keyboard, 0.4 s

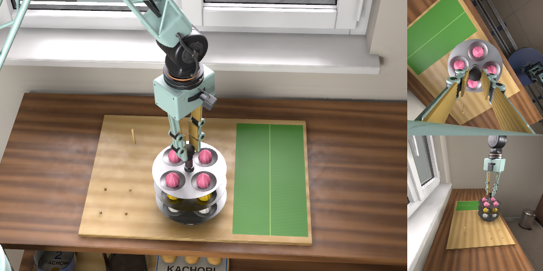R -68 1257 1085, 0 100 0, -73 0 -69, 32. Base. Camera 1509, -2 75 67, 100 2 0

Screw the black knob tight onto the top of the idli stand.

> e35 x10
